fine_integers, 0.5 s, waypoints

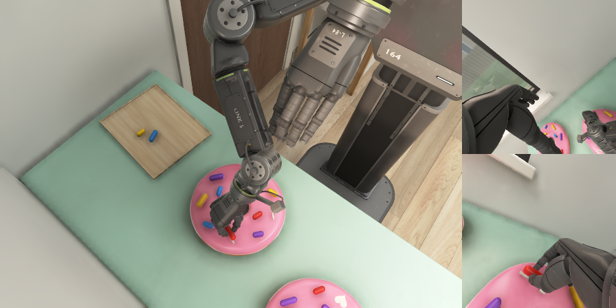R 595 -138 886, 8 17 -98, 92 -39 0, 3, tips 13 28 104, 14 48 106, 6 38 53, -8 36 47, -18 35 43. L 515 -90 1325, 0 0 -100, -100 0 0, 81, tips 13 10 103, 18 -89 104, 3 -90 105, -11 -90 102, -24 -88 86. Base. Camera 783 14 1683, -38 -31 -87, -63 77 1
59544,-13831,88582,-25273,-16710,-2436,292,1287,2765,10432,1363,4816,10557,574,3817,5257,-811,3569,4729,-1827,3461,4253,51494,-8970,132473,22222,-22205,-43,8060,1263,1033,10330,1774,-8904,10425,333,-8954,10525,-1054,-9010,10210,-2365,-8788,8574,0,0,0

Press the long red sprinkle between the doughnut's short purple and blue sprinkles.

59879,-12969,87368,-25596,-16217,-2485,0,1388,4008,10032,1553,3684,10051,571,3764,5282,-824,3494,4802,-1785,3418,4283,51508,-8979,132467,22215,-22199,-49,8060,1263,1033,10330,1774,-8904,10425,333,-8954,10524,-1054,-9010,10210,-2365,-8788,8574,-23,-16,0
